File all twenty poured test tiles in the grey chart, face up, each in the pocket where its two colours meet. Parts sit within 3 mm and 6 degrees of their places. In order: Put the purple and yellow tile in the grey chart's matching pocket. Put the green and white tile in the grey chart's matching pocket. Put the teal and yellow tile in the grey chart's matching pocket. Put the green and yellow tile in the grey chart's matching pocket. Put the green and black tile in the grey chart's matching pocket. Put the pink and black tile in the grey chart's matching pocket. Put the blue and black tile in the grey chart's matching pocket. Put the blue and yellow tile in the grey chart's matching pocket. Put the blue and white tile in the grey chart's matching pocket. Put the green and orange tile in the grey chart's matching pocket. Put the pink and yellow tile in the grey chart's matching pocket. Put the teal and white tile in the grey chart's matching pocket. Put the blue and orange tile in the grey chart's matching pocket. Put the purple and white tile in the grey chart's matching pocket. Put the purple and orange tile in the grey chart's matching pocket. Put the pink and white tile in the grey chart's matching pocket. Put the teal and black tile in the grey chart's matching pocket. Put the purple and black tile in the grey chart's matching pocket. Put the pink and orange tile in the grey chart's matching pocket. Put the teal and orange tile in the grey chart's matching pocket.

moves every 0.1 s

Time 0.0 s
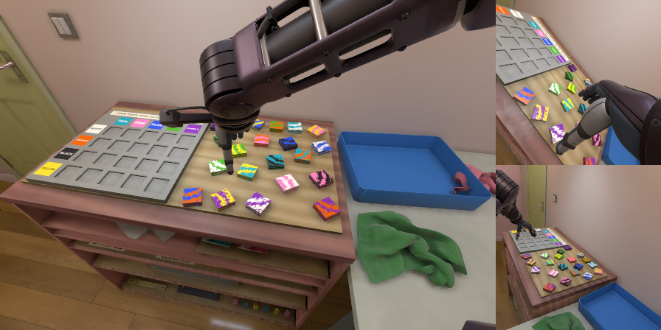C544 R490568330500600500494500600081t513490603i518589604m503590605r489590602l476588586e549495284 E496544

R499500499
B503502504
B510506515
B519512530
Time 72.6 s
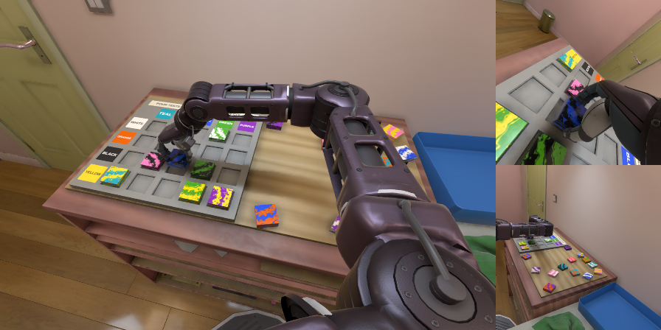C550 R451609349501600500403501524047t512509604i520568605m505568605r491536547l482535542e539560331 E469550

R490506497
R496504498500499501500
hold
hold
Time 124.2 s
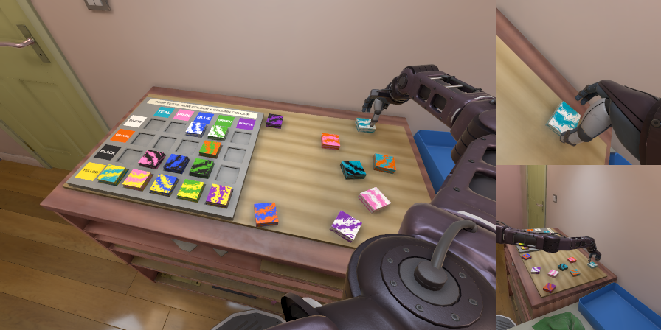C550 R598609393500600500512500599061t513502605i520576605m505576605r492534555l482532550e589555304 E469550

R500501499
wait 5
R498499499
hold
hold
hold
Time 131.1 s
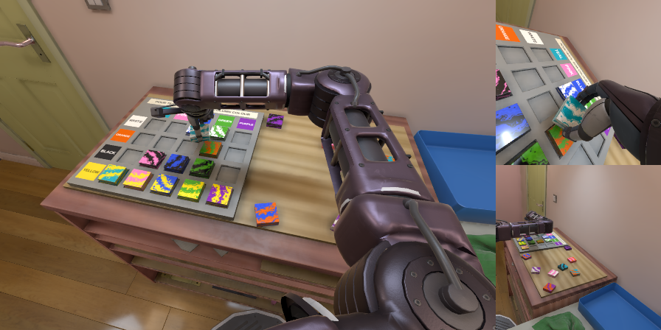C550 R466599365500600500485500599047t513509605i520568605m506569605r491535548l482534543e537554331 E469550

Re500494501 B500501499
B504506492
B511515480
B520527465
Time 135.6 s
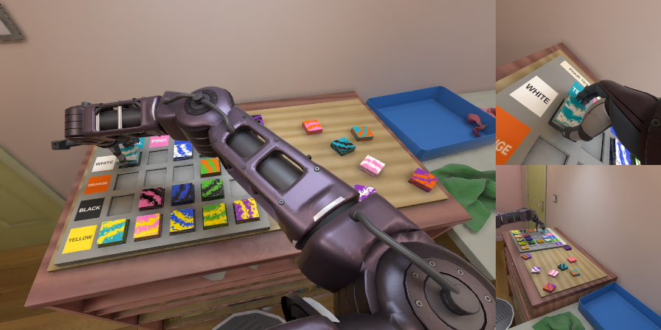C550 R415612355500600500483500599047t513509605i520568605m505568605r492536547l482535542e484555317 E469550

R500507499
R500505499
R500503499
hold
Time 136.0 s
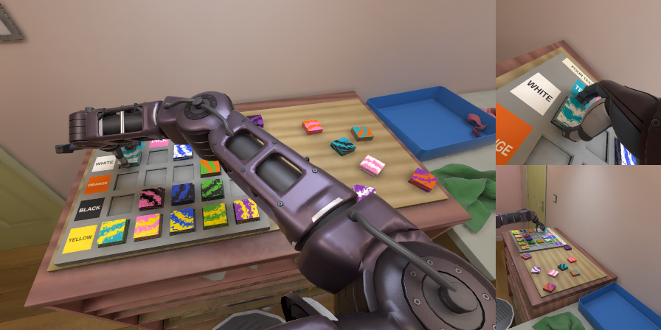C550 R415614355500600500483500599047t513509605i520568605m505568605r492536547l482535542e484556316 E469550

hold
R500501499t501514498i499493499m500493498
R500502499t500505500i500498500m500498500
Rt500499500i500501500m500501500
Rt500497500i500504500m500504500
R500500499t500496500i500506500m500506500
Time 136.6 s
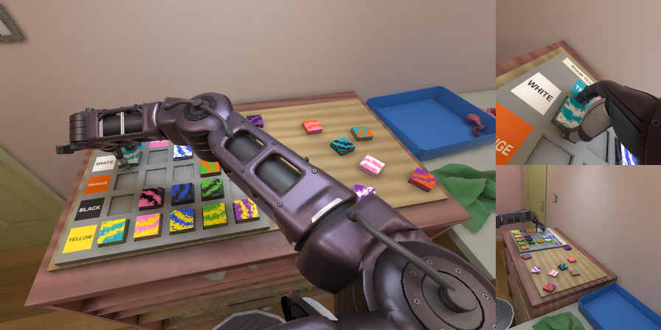C550 R414615355500600500483500599050t513506605i520569605m505569605r492536547l482535542e484557317 E469550

R500498499t500495500i500508500m500508500r500499504l500499503
R500490499i500508500m500507500r500499503
R502482498500499500500t500498500i500503500r500498506l501498505
R513477494501494500500m500501500r500500503l500499502
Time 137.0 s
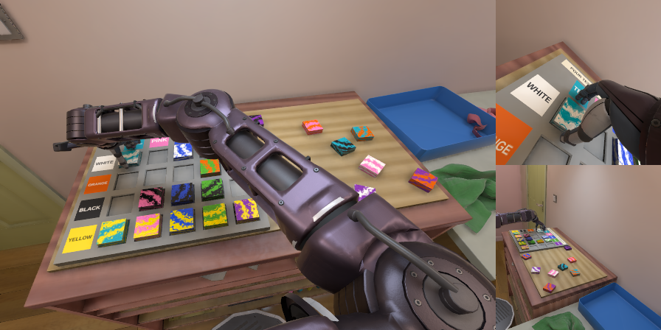C550 R415612355500600500483500599063t513502605i520578605m505577605r492535551l482534546e485555317 E469549

R526479490501488500500i500498500m500499500r500500503
R538484487500482500500t500501500r500500502l500500501e552478528
R544489484499479500500
R546492483499478500500
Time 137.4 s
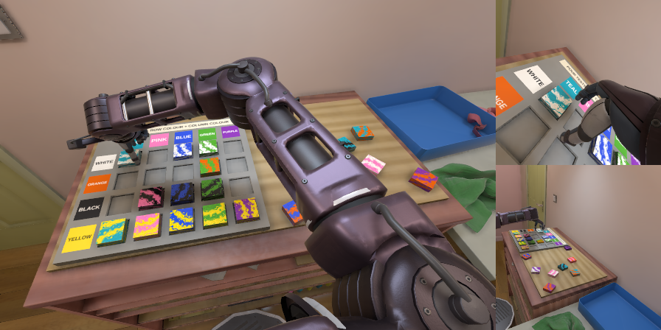C550 R427604350500600501463499593061t513502605i520576605m505577605r492534554l482533548e503546326 E469550

R546494482499478499500r500500501l500500501
R546495482500478499500l500500501
R546497481500478499500l500500501
R546498482499478500500l501500501
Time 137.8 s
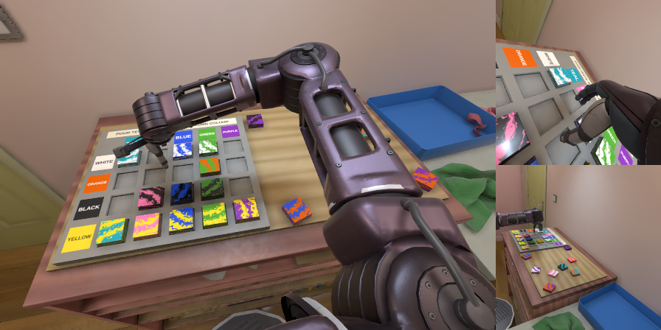C550 R444603344500600501438499579061t513503605i520576605m505577605r492534555l482533549e525544331 E469550

R546498482499478500500r500499501e556495498
R546499482499477499500
R546498482500477499500l500500501
R545499482500478499500
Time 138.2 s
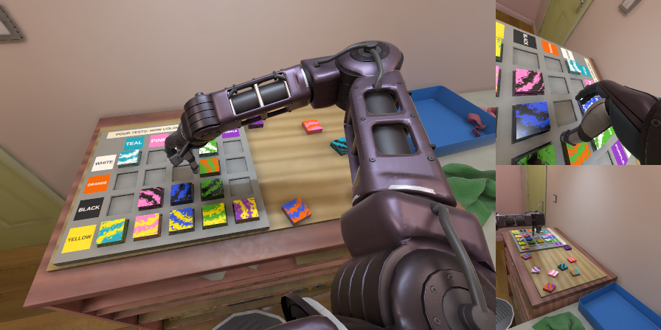C550 R461602337500600501418500557061t513503605i520576605m505577605r492533556l482533550e546543329 E469549

R546500483499478500500
R546501483499478500500
R546501483499478500500
R545501483500478499500
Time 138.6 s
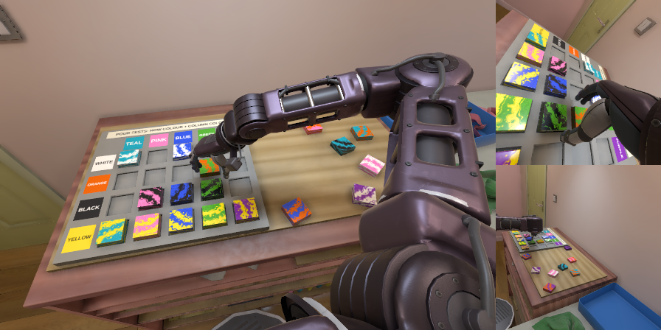C550 R479602331499600501405499532061t513503605i520576605m505577605r492533556l482533550e567545322 E469550

R545502482500478499500
R544502483500478499500
R545503483499478499500
R545503483499478499500
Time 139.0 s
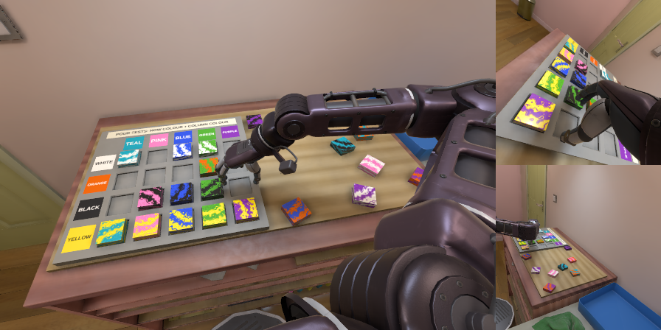C550 R496603325500600501400500503061t513503605i520576605m505577605r492533556l482533550e583549311 E469550

R545504483499478500500
R545505483500478500500
R544506483500478500500
R541507485500480499500
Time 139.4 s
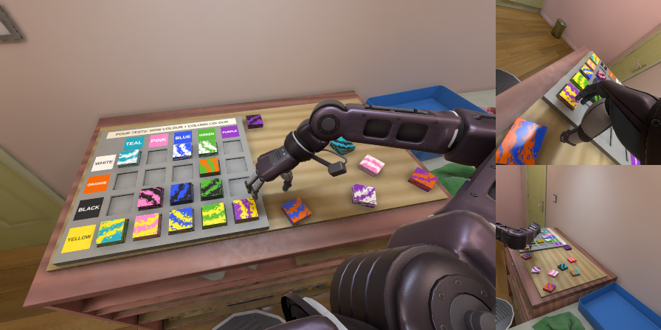C550 R513605318499600501403499474061t513503605i520576605m505577605r492533556l482533550e594554297 E469550

R535508487499482499500
R528509490499486499500
R521509492499489499500
R514508495500493499500
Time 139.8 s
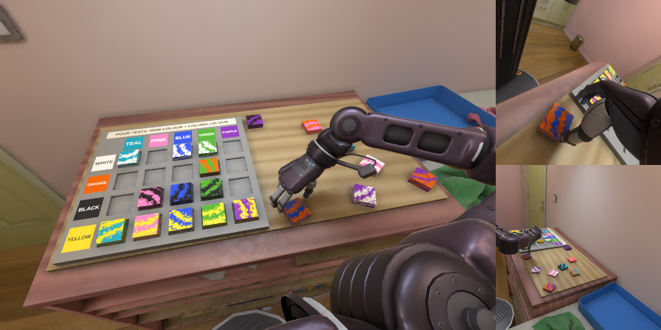C550 R525608314499600501410499456061t513503605i520576605m505577605r492533556l482533550e598557290 E469550

R508507497500496499500
R503505499
hold
hold
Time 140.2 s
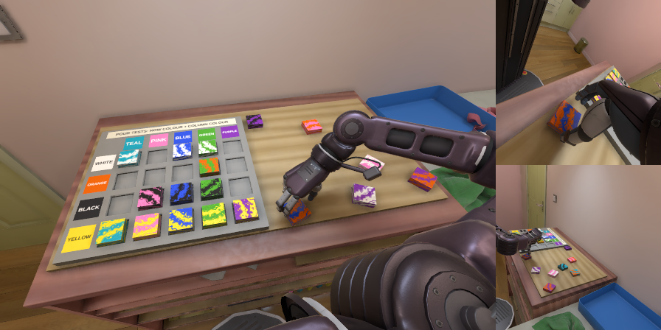C550 R528610313500600501412500453061t513503605i520576605m505577605r492533556l482533550e599557288 E469550

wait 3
R498500500
hold
hold
R499500500
hold
hold
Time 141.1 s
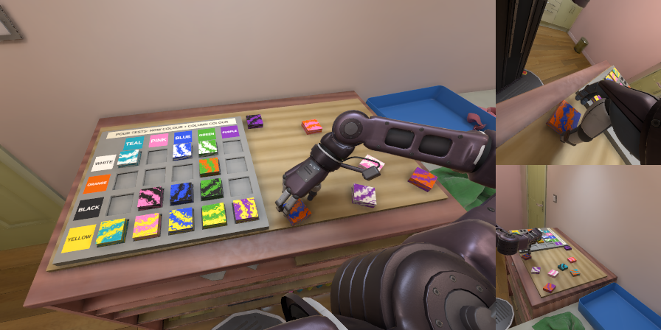C550 R527610313500600500412500453061t513503605i520576605m505577605r492533556l482533550e599557289 E469550

R499507499
R499514499
R499517500
R499513500
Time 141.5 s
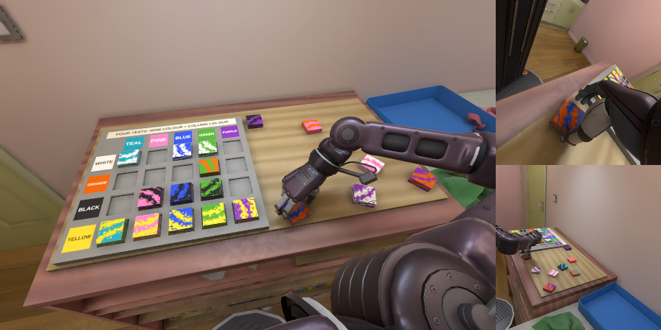C550 R527614313500600500412500453061t513503605i520576605m505577605r492533556l482533550e598557290 E469550

R499508500
hold
hold
hold
R499501499t500512500i500488500m500488500
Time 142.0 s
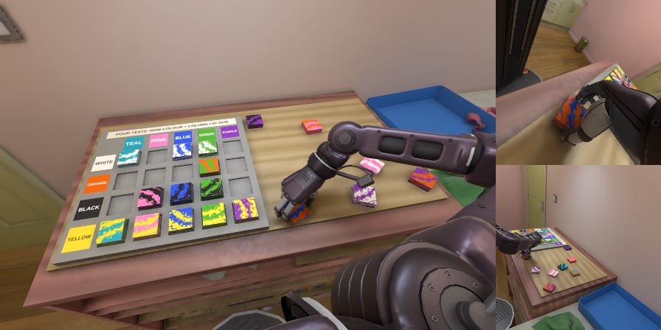C550 R527617313500600500412500453061t513503605i520576605m505577605r492533556l482533550e598556290 E469550

hold
R499501500t500511500i500489500m500488500
R499501500t500501500i499500500m500499500
Rt500509499i499497499m500497499r500501498l500500499
R500500500t501517498i499494499m500494498r500500497l500500498
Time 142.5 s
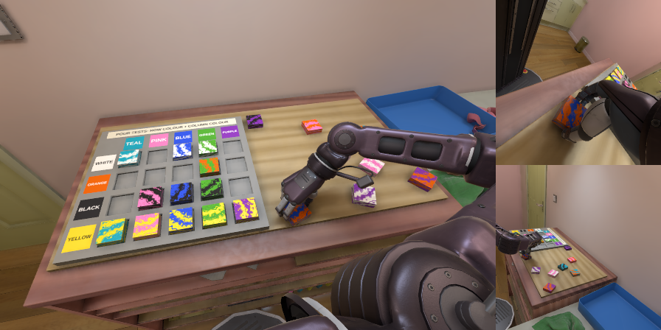C550 R527617313500600500412500453049t513508605i520569606m505569605r492534555l482533550e598556290 E469550

R499497500t501519497i499492499m500492498l501500498
R499492500t501520497i499489499m500490498r500500498l501500498
R499485499r500500498l501500498e501504495
R497479500r500500498
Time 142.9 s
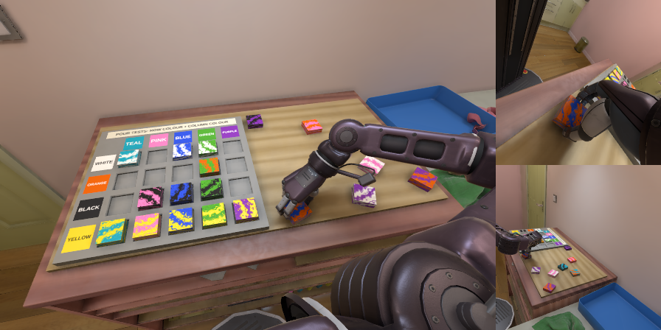C550 R527615313500600500412500453047t513510604i520569605m505569605r492534552l483533547e599557289 E469550

R486475505500501500500r500500498l500500498
R472474510499503500500
R457479516499505500500r500500498l500500498
R447484520500507500500
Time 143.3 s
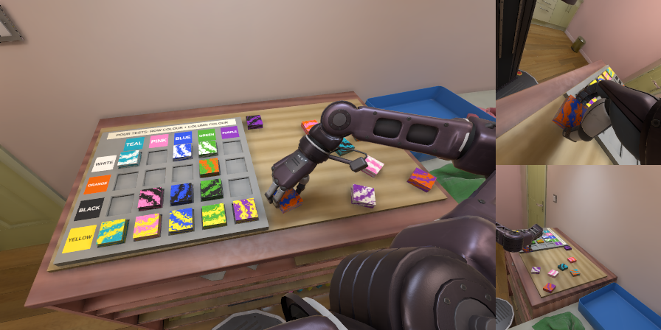C550 R519606317500600500410500456047t513510604i520569605m505569605r492533550l482533545e594555297 E469550

R442490522500507500500r500501498l500501498
R442493522500507500500
R442496522500507500500
R442498522501508500500
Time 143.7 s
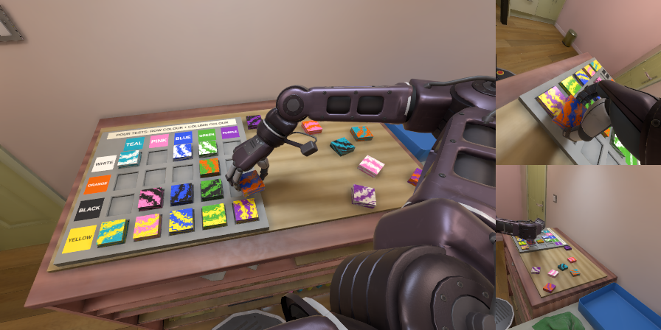C550 R497603325501600499407500464047t513510604i520569605m505569605r492534548l482534544e578547314 E469550

R442500522501508501500r499501499l500501499e450486531
R442501522501507501500
R442503522501507501500
R442506521501507500500
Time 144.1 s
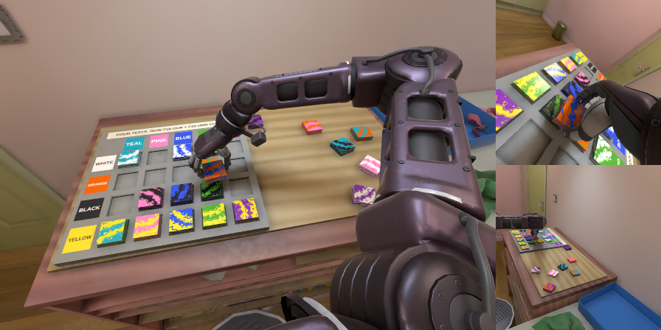C550 R475603334500600499404500473047t513510604i520569605m505569605r491535548l482535543e558543326 E469550

R448508519501507500500
R456509516501506501500e457502510
R467511513501505501500e467502506
R475511510e474505504
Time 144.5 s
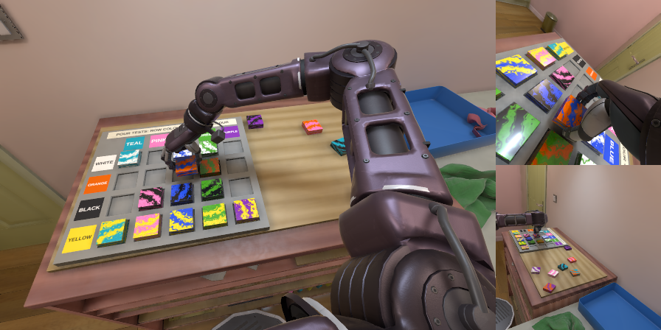C550 R458606341500600500402500481047t513510604i520569605m505569605r491535547l482535543e541543330 E469550

R485510505500502500500
R492509502
hold
hold
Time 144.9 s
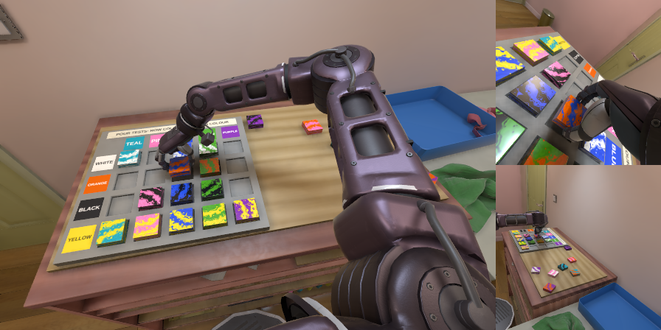C550 R454609343500600499402500483047t513510604i520569605m505569605r491535547l482535543e536545331 E469550

hold
R500500499501500500500
hold
R500502499
R500507499500501500500
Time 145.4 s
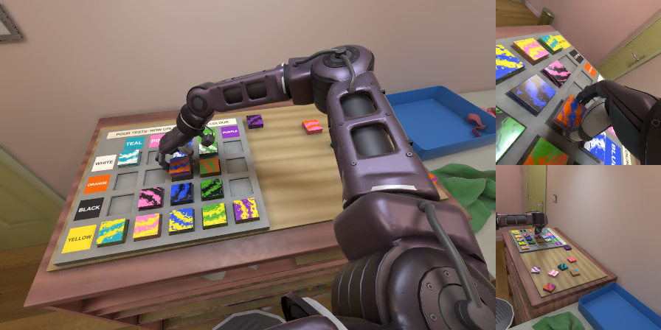C550 R454610343500600500402500482047t513510604i520569605m505569605r491535547l482535543e536545331 E469550

R500511499
R500510499500501500500
R500508499
R500506499
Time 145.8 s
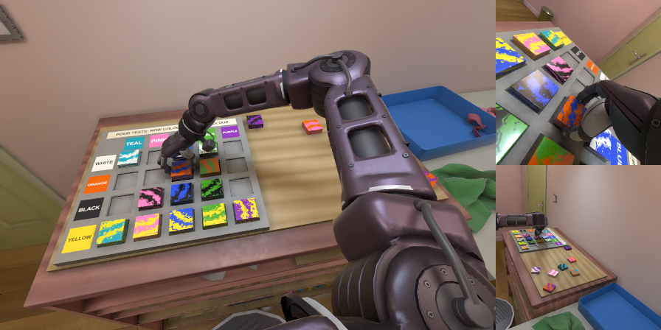C550 R454614343500600500401500484047t513509604i520568605m505569605r491535547l482535543e536547331 E469550

hold
R499502499
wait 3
Rt501510500i500495500m499495500
R500503499t500501500i500500501m500499500
Rt500498500i500502500m500502500
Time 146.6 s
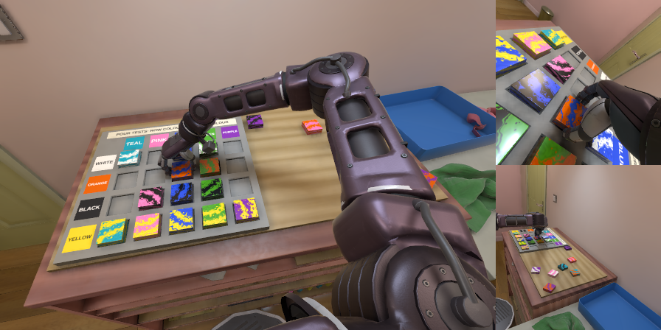C550 R454614343500600500401500484049t513508605i520569606m505569605r491535547l482535543e535548332 E469550

Rt500496500i500504500m500504500
R500502500t500494500i500508500m500507500r500500501l500500501
R499499499i500509500r500500503l501498502
R499491499i499509499r500499503l500499503
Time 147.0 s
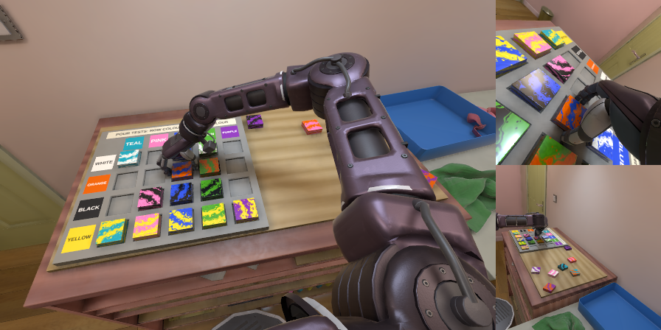C550 R454614343500600500401500484061t513502605i520576606m505575605r491535549l482534544e536548331 E469550

R501483498t500499500i499506499r500499506l501498503
R516477497500502500500t500501500i499500500l500499504
R533478494500504500500i500498500e537482493
R549482491500505500500r500500502l500500503e549484489
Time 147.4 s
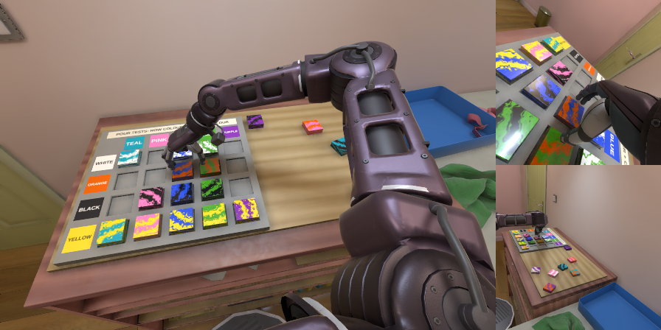C550 R462606342500600500401500487062t512502605i519577605m505576605r491534554l482533548e543544330 E469550

R557487490500506500500i501498500e557491484
R561492489500506500500e562498478
R562495489500507500500
R562496489500507499500
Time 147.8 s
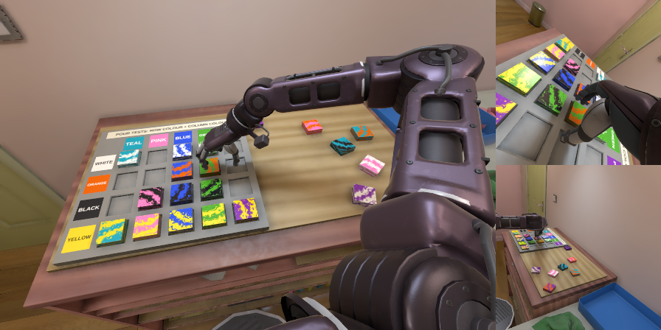C550 R485603338499600501400499495061t512503605i520576605m505576605r491534555l482533550e565541322 E469550

R563497489500507499500
R563498489500506499500
R562499489499506499500
R562499490499507499500
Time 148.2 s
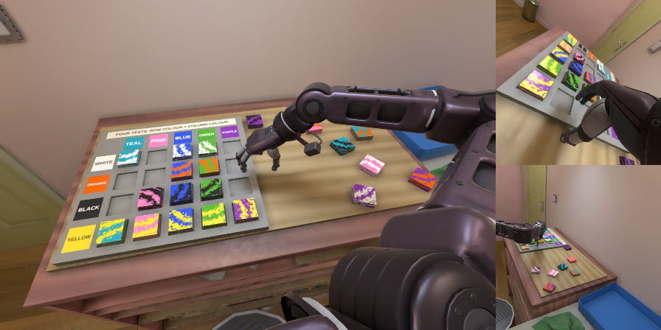C550 R509602334499600500400499504061t512503605i520576605m505576605r491534555l482533550e587549306 E469550

R562500490500507499500
R563501490500506499500
R563502490500506499500e525533443
R563503490499507499500e519530444
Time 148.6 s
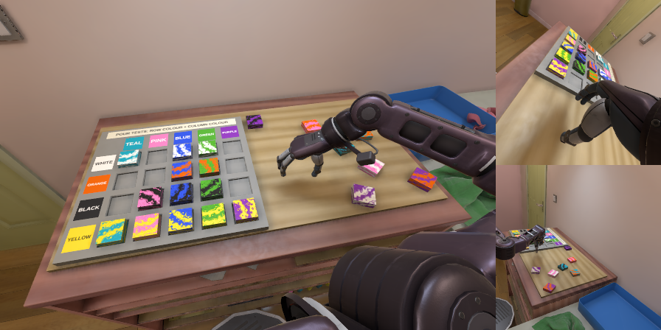C550 R532603330499600501401499513061t512503605i520576605m505576605r491534555l482533550e600562285 E469550

R563505490499507499500e515517447
R563506490499507499500e513500451
R562507491500506499500e511487456
R556507492500506499500e508483464
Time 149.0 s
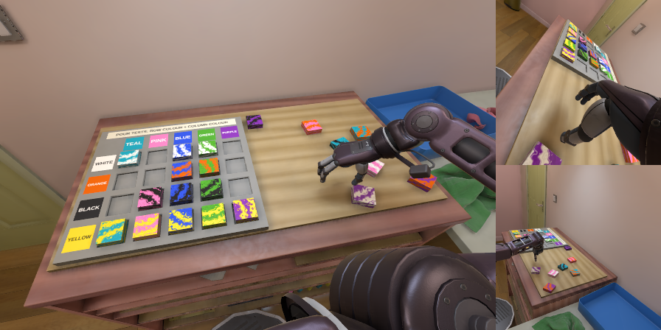C550 R556606327499600500402499522061t512503605i520576605m505576605r491534555l482533550e605565265 E469550

R549508493500505499500e505481474
R537508495500504499500e503484483
R528509497500503499500e502489488
R517509498e500498495
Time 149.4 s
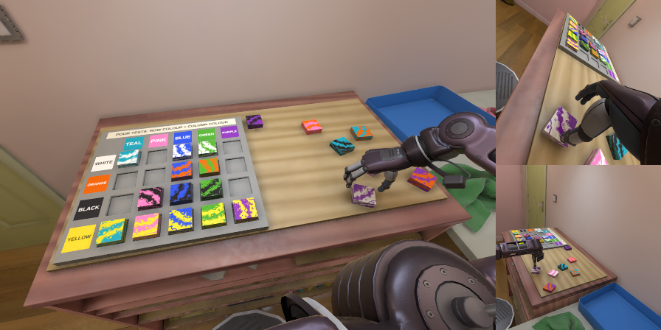C550 R570609325500600501404500527061t512503605i520576605m505576605r491534555l482533550e607558257 E469550

R509508499
hold
hold
hold
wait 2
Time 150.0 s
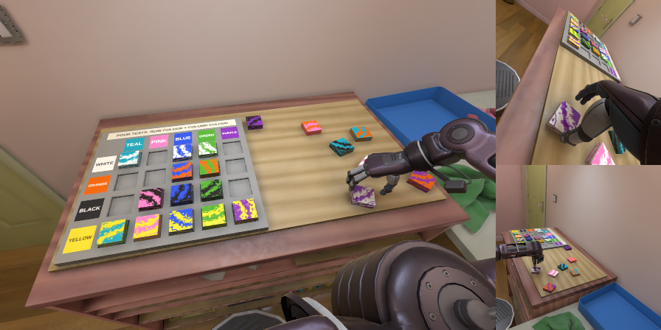C550 R572611324500600500404500527061t512503605i520576605m505576605r491534555l482533550e607560256 E469550

R499507500
R499514500
R499517500
R499514500
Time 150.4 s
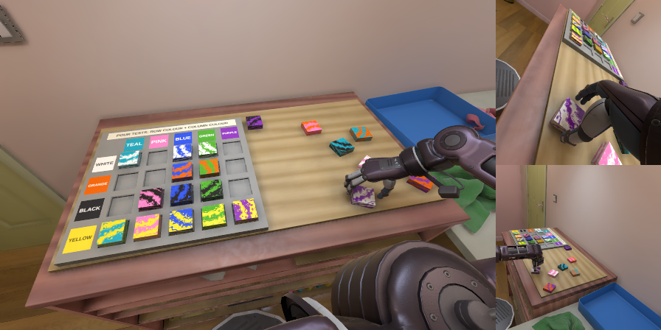C550 R572616324500600500404500527061t512503605i520576605m505576605r491534555l482533550e606561257 E469550

R498508500
R498503500
hold
hold
R499501500t500506500i500493500m500494500
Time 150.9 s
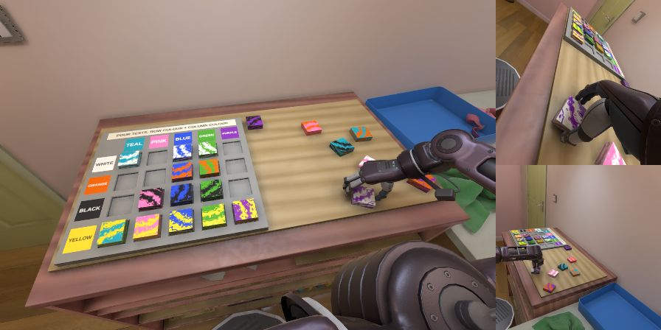C550 R572618324500600500404500527061t512503605i520576605m505576605r491534555l482533550e606561257 E469550

Rt500512500i500487500m500488500
R499501500i500487500m500488500
Rt500501500i500494500m500488500
Rt501506500i499498500m500499500
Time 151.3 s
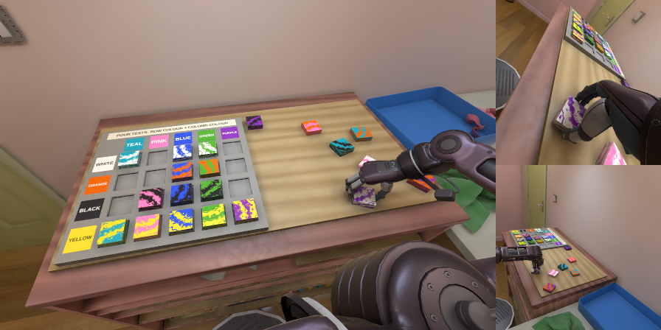C550 R572618324500600500404500527048t512506605i521567605m506566606r491534555l482533550e606561257 E469550

Rt501515499i499496500m500498499r500500498l501500498
R499497500t502523497i499494499m500496498
R499492500t501521497i499493499r500500497
R498485500i499489498m499491498l501500498
